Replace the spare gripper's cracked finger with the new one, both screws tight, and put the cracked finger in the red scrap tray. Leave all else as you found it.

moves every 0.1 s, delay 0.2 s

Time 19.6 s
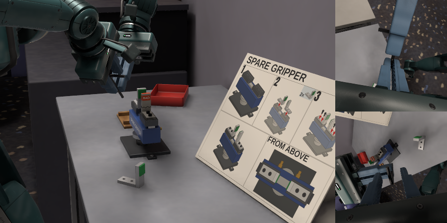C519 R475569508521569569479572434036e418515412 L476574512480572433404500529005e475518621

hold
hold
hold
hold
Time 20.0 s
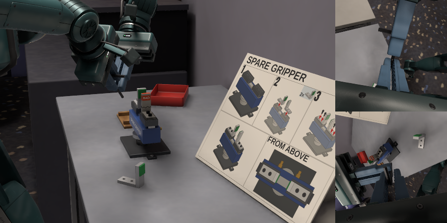C519 R474570509520569569478572434008e419515412 L476574512480572433404500529005e475518621

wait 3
B500500503
B500500513
B500500526
B501500540
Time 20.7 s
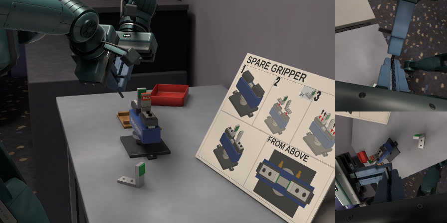C519 R474570509520569569478572434005e419515412 L476574512480572433404500529005e475518621

L500500501 B501499550
B500499560
B500499567
B501500571
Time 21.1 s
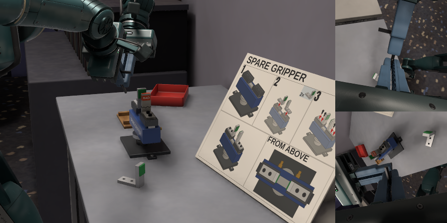C519 R477570519512569571486572432005e432515417 L478574523487572431402500518005e464518631

B501500572
B501499571
B501499568
B501499561
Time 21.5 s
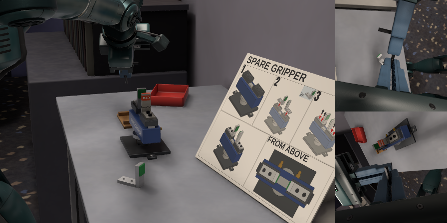C519 R477570537498569572499572431005e456515430 L478574541501572430400500499005e441518646

B500500553
B500500542
B500500529
B500500517
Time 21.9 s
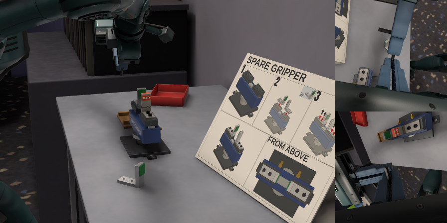C519 R474570557482569570514572432005e475515446 L474574561516572432403500477005e418518655

hold
hold
hold
hold
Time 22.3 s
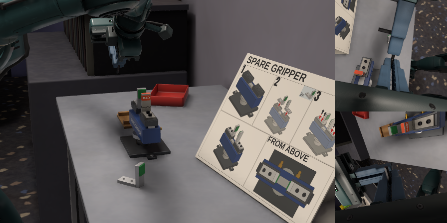C519 R472570563478569569518572433005e479515451 L472574566520572433404500471005e411518657

hold
R500500500 L500500500500500500521
hold
hold
hold
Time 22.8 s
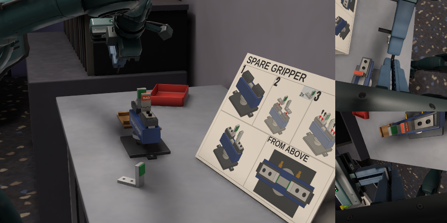C519 R472570562478569569518572433005e479515451 L472574566520572433404500472005e411518657

hold
hold
L499497503
L497490510
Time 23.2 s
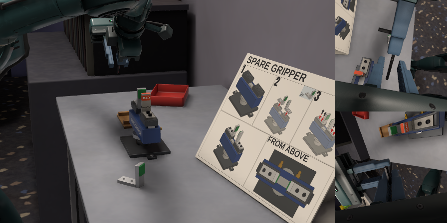C519 R472570562479569569518572433005e479515451 L472574566520572433404500472026e411518657

L498486523499500499500
L502488539495500499500
R501500501498503503500 L506495550492500499500
R502501501494511509500 L509501556491501498500
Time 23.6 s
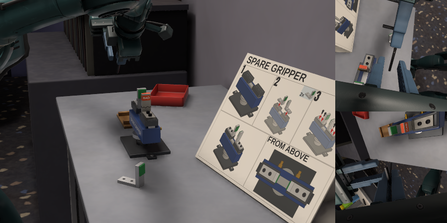C519 R472570562479569569518572433005e479515451 L471569574521570432404501472026e406519659

R503502501490520517500 L510504552491501497500e478520508
R505502502486529524500 L508504539493500498500e487511504
R507503502483535527500 L506503525496500499500e493506502
R507503502482538527500 L503502511
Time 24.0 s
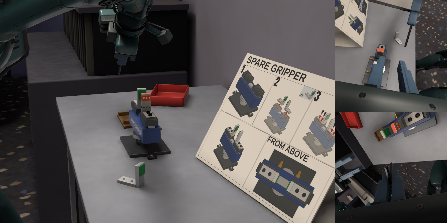C519 R473571563480573565489564424005e479511453 L475570597522560423404500472026e393530665

R506502502482539526500e488467527
R506502502483541525500e486467529
R507502502483542523500e485471529
R507502502483543522500e484474530
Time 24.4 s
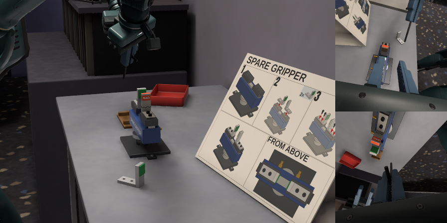C519 R477572564483582554426526437005e475498464 L476570601523558421404500472026e392532665

R506502502484544520500e482476532
R506502502485544518500e480478533
R507502501485545517500e485486528
R507502501486546515500e494496520
